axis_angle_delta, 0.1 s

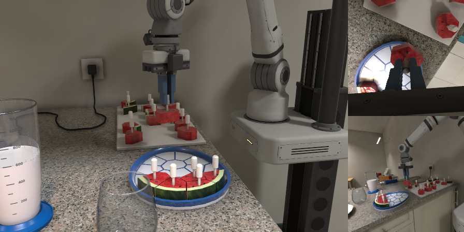R 471 272 148, 1 -1 -100, -88 -48 0, 11. Camera 581 1024 323, -16 -95 -28, -99 17 -1

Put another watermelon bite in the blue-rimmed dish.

position: 0.0 5.9 -0.2; rotation: 0.00 0.00 1.00 2.5; gripper: 0.8
